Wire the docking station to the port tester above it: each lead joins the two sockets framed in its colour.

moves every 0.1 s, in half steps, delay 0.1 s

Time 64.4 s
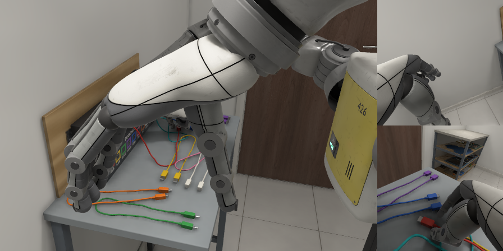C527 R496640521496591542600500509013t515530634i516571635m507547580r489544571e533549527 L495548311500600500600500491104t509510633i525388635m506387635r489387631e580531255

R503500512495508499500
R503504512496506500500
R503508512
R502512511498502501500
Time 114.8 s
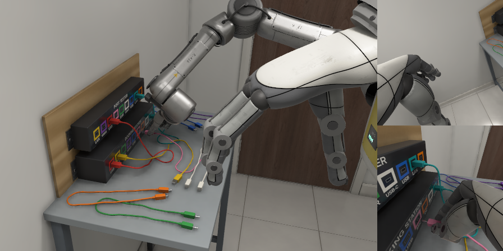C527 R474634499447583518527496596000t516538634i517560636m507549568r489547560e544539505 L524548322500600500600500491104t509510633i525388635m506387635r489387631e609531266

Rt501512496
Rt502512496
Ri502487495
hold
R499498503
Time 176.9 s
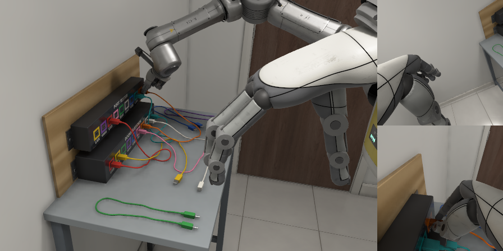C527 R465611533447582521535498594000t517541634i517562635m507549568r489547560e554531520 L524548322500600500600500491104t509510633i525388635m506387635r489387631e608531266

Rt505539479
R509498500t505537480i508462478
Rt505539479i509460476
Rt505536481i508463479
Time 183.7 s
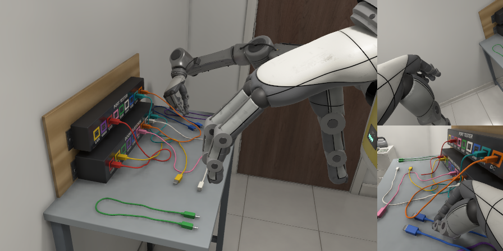C527 R501636542542582460431500428000t517544634i518557635m507547573r489545565e571578547 L524548322500600500600500491104t509510633i525388635m506387635r489387631e609531266

hold
R503498498
hold
R505500497
R508508493
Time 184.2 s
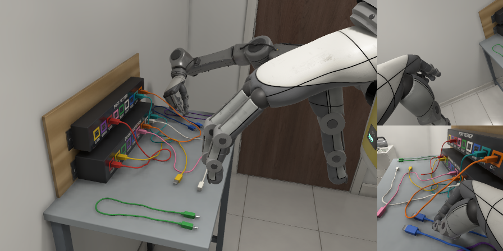C527 R501636542541582461431500428000t517544634i518557635m507547573r489545565e571578546 L524548322500600500600500491104t509510633i525388635m506387635r489387631e609531266

R511516491500502500500
R513518490
R513514490
R509510492
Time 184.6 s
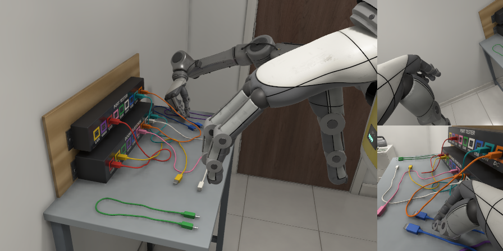C527 R503639540541582460430500428000t517544634i518557635m507547573r489545565e573578548 L524548322500600500600500491104t509510633i525388635m506387635r489387631e609531266

R507506496
hold
hold
hold
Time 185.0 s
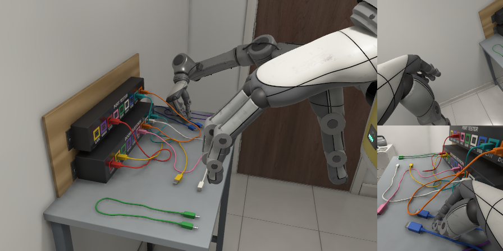C527 R504640539541582460430500428000t517544634i518557635m507547573r489545565e574578549 L524548322500600500600500491104t509510633i525388635m506387635r489387631e609531266

hold
hold
R502496496
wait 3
R502498492
R500498484
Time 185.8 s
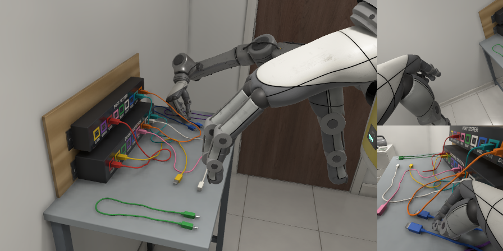C527 R504640539541582460430500428000t517544634i518557635m507547573r489545565e575577549 L524548322500600500600500491104t509510633i525388635m506387635r489387631e609531266

R497498471e497488499
R496498461
R497498455
R498496453498500501500
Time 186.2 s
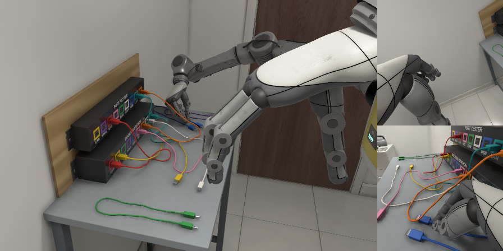C527 R503640534541582460430500428000t517544634i518557635m507547573r489545565e575575550 L524548322500600500600500491104t509510633i525388635m506387635r489387631e609531266

R500496452
R502498451t503513495i502487495r500500501
R503498452t505523490i504476489m500500499r500500499
R503498457t506527488i505473486m500501497r500501498
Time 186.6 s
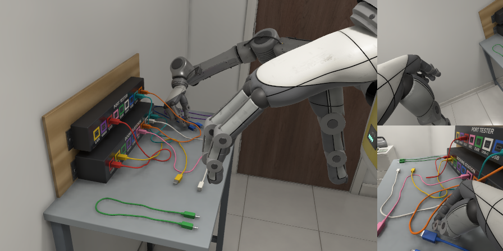C527 R502640524541582460431500428000t518544633i519556635m507547573r489545565e576572551 L524548322500600500600500491104t509510633i525388635m506387635r489387631e609531266

R503496468m500500497r500501497
R503496477m500500497r500501497
Rt503527488i505473486m500501497
Rt503526488m500501498r500501498
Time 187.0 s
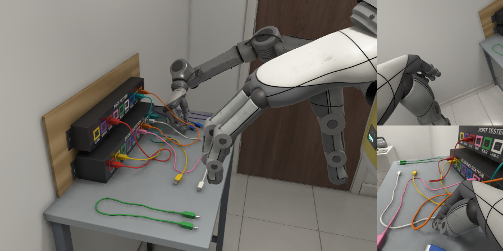C527 R502640517541582460430500428000t518546633i518555635m507548570r489546562e577570552 L524548322500600500600500491104t509510633i525388635m506387635r489387631e609531266

Rt503526488i505473487
Rt503526488i505473486
Rt503525488
R502498503t501516493i503483492m500499502r500499502
R501498511500502500500t499498498i500502498m500500506r500499506
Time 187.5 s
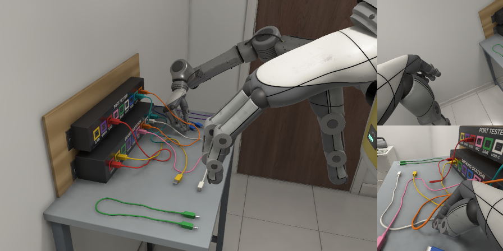C527 R502640517541582460430500428000t518546634i518555635m507549568r489547560e577570552 L524548322500600500600500491104t509510633i525388635m506387635r489387631e609531266

R500496521500504500500t497486500i498515500m500497509r500496508
R499494531500506500500t497485501i498516501m500499504r500497508
R499494535500506500500m500500502r500499505
R502494536m500500502r500501503
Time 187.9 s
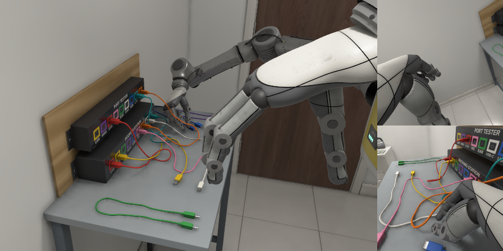C527 R502640520540582458429500430005t516535633i517567635m507546576r489543568e578571552 L524548322500600500600500491104t509510633i525388635m506387635r489387631e609531266

R507496533500502500500m500499504
R508498530m499500502r500500501
R510498526m499501502
R510498522
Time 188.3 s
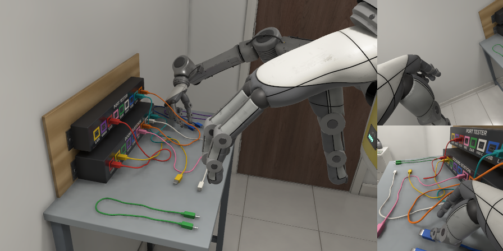C527 R503639527539581458427499431013t515530634i516572636m507546579r489544571e578572553 L524548322500600500600500491104t509510633i525388635m506387635r489387631e609531266

R510498517
R508498509m500500501
R505498504
hold
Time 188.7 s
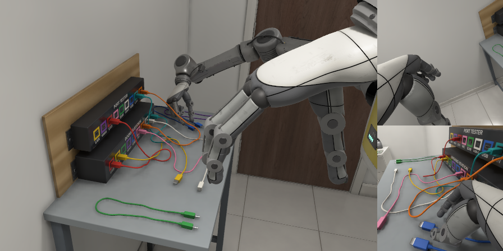C527 R504639531539582458427499431014t515529634i516572636m506547580r489543572e579572553 L524548322500600500600500491104t509510633i525388635m506387635r489387631e609531266

hold
hold
R504500495501502502500
R508502493
R513506490
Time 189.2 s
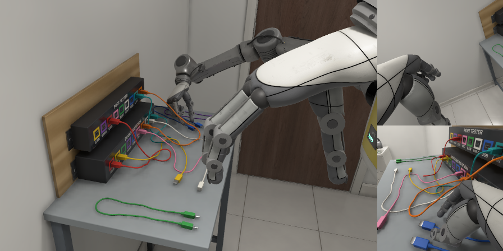C527 R504639531539582458427500432014t515529634i516572636m507547580r489543572e580572553 L524548322500600500600500491104t509510633i525388635m506387635r489387631e609531266

R514510488502500499500
R510514490
R508514493
R506512494
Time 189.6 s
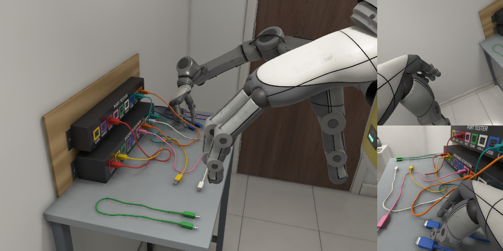C527 R506641529539582458427500432014t515529634i516572636m507547580r489543572e581571555 L524548322500600500600500491104t509510633i525388635m506387635r489387631e609531266

R505506497
R503502498
Rt500502500i500496500
Rt501505500i501493500
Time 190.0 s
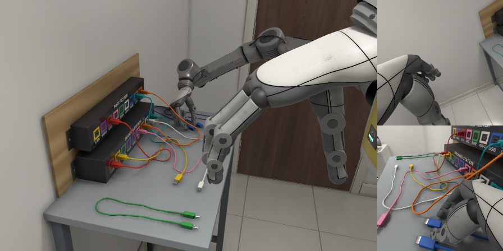C527 R507643529539582458427500432013t515530634i516572636m507547580r489543572e582572555 L524548322500600500600500491104t509510633i525388635m506387635r489387631e609531266

hold
Rt501505500i501493500
Rt501504500i501493500
Rt501505500i501493500
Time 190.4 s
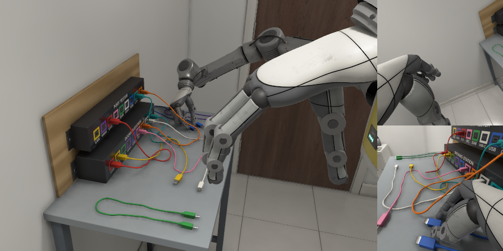C527 R507643529539582458427501432006t516534634i517565636m507547580r489543572e582572555 L524548322500600500600500491104t509510633i525388635m506387635r489387631e609531266

Rt501506498i501493497
Rt501517495i502483493m500500497r500500497
Rt503527490i504475488
R503500498t503529488i505473487m500500496r500500497
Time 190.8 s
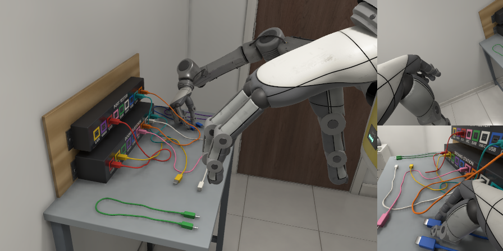C527 R507643529539582458427501432004t516534634i517561636m507547580r489543571e582572555 L524548322500600500600500491104t509510633i525388635m506387635r489387631e609531266

Rt503530488i505472487m500500497r500500497
R502494499t503529488m500500497r500500497
R499486503t502526490i504474488m500500497r500500497
R495474507t502524491i503476489m500500497r500500497
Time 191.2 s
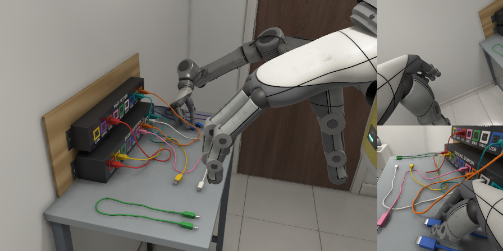C527 R507643529539582458427501432002t516536634i518561636m507547575r489544567e582572555 L524548322500600500600500491104t509510633i525388635m506387635r489387631e609531266

R493466511t501515495i501484494m500500497r500501497
R491468512t501513496i500486495m500500497r500501497
R492474509t501513496m500500497r500501497
R496484505t501514496m500500497r500501498
